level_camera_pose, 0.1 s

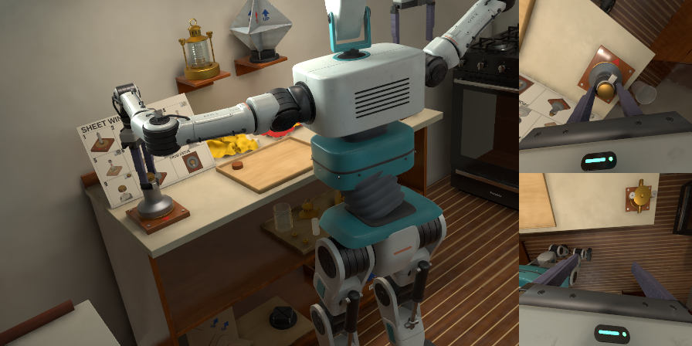R 473 431 1769, 0 100 0, 91 0 41, 128. L -437 649 1418, 0 100 0, -20 0 -98, 52. Base. Camera 1648, -6 44 90, 99 13 0
R618608692500600500591500541128 L391662604500600500480500402052 B500500500

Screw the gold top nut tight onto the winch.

hold
